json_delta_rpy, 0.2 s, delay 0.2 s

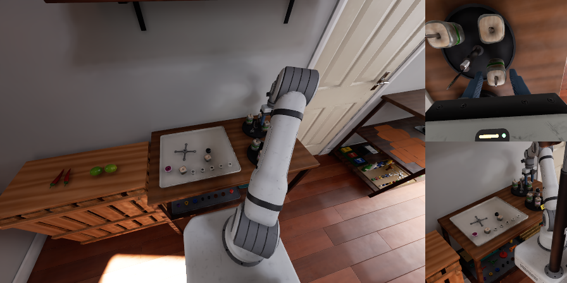R 590 -341 950, -1 0 -100, -6 -100 0, 51. Base. Camera 1 133 1527, 65 -14 -74, -22 -98 0

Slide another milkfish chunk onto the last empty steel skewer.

{"arm": {"position": {"x": -1.7, "y": 5.5, "z": 25.8}}}
